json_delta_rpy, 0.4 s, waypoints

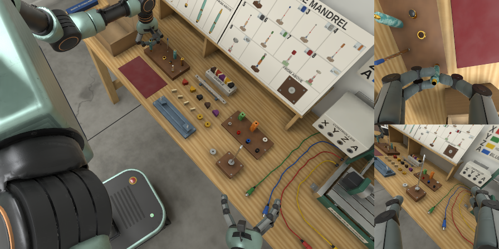R 409 -350 194, 75 55 -36, 66 -65 39, 126, tips 0 -75 146, 12 74 147, -12 74 147. L 505 427 66, 5 4 -100, -99 10 -5, 4, tips 0 12 130, 12 -11 131, -12 -9 130. Base. Camera 170 -336 927, 27 35 -90, 84 -54 4

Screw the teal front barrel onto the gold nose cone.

{"right": {"position": {"x": -0.5, "y": -0.5, "z": -0.2}, "rotation": {"roll": 0.0, "pitch": -0.1, "yaw": 0.0}}, "left": {"position": {"x": 0.6, "y": -2.1, "z": 0.7}, "rotation": {"roll": -0.3, "pitch": -1.6, "yaw": 47.0}, "grip": 0.01, "thumb": {"thumb_x": 0.0, "thumb_y": -1.0, "thumb_z": -1.0}, "index": {"index_x": 0.0, "index_y": 3.6, "index_z": -1.9}, "middle": {"middle_x": 0.0, "middle_y": 0.1, "middle_z": -0.1}}, "base": {"forward": -0.2, "left": 0.2, "turn_left": 0.0}}
